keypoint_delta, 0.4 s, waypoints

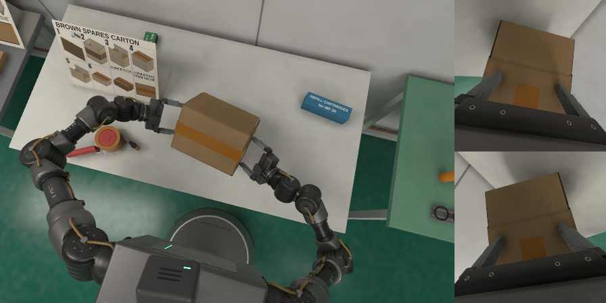R 78 1097 237, -59 41 69, -33 66 -68, 110. L -188 1096 369, 91 41 -5, 34 -66 67, 110. Base. Camera 1271, 0 98 22, 100 0 0

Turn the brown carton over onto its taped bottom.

R490527492489442493514490543 L502528488501442485525490536 B501500500
